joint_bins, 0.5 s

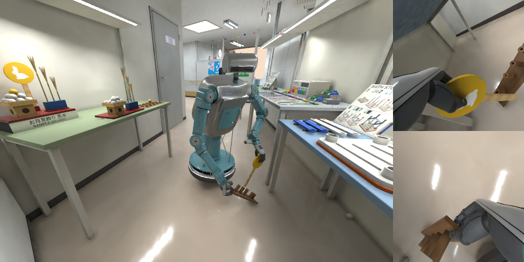R joints 23 17 -33 55 -126 35 -84, 387 -137 209, 19 86 -48, -11 -46 -88, 6, tips 16 34 124, 22 55 125, 5 56 125. L joints 30 50 -76 109 -31 -49 91, 382 192 346, 4 -4 -100, -98 18 -5, 3, tips 16 -37 124, 21 -55 125, 4 -55 125. Torso joints 18. Base. Camera 911 -845 1036, -75 55 -37, 59 81 -1

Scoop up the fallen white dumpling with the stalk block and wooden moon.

121 134 128 149 131 133 133 0 128 128 128 128 128 128 128 128 128 128 128 128 128 128 128 128 0 128 128 128 128 128 128 128 128 128 128 128 128 128
